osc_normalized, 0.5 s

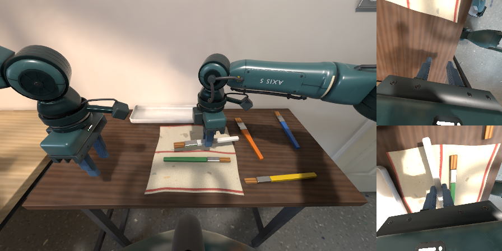R 440 -58 49, -1 0 -100, -99 -15 1, 15. L 328 204 94, 0 0 -100, -100 2 0, 38. Base. Head 0 41. Camera 114 0 392, 75 0 -66, 0 -100 0

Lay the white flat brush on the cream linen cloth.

[-0.044, 0.163, -0.007, 0.010, 0.002, -0.211, 1.00, 0.000, 0.000, 0.000, 0.000, 0.000, 0.000, 0.30, 0.000, 0.000, 0.000, 0.000, 0.000]
